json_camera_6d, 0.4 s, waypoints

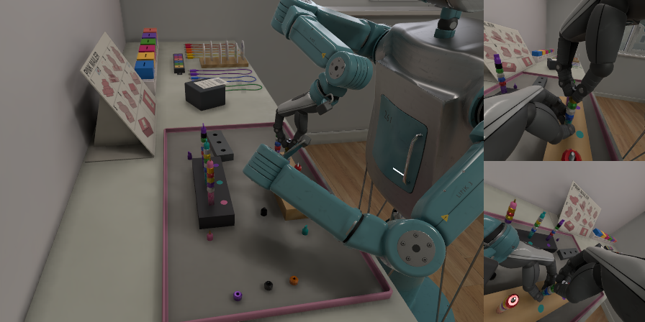R 113 -43 835, -3 84 54, -77 -36 53, 3, tips 17 39 124, 23 54 123, 7 61 125. L 108 19 873, 59 35 73, 57 46 -68, 7, tips 15 -36 124, 23 -58 125, 7 -59 124. Base. Camera 547, 3 -84 -54
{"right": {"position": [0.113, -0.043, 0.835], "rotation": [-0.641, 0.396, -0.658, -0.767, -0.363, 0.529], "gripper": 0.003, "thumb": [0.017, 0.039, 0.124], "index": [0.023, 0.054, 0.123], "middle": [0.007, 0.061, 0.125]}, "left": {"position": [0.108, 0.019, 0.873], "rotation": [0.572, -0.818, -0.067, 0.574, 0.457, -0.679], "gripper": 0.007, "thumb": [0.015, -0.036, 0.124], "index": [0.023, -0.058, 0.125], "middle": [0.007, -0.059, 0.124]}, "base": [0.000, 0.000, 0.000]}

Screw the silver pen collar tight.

{"right": {"position": [0.111, -0.042, 0.834], "rotation": [-0.570, 0.426, -0.703, -0.821, -0.326, 0.468], "gripper": 0.002, "thumb": [0.017, 0.038, 0.124], "index": [0.023, 0.055, 0.123], "middle": [0.008, 0.061, 0.125]}, "left": {"position": [0.107, 0.020, 0.873], "rotation": [0.571, -0.818, -0.067, 0.575, 0.457, -0.679], "gripper": 0.005, "thumb": [0.015, -0.036, 0.124], "index": [0.023, -0.059, 0.125], "middle": [0.007, -0.059, 0.124]}, "base": [0.000, 0.000, 0.000]}
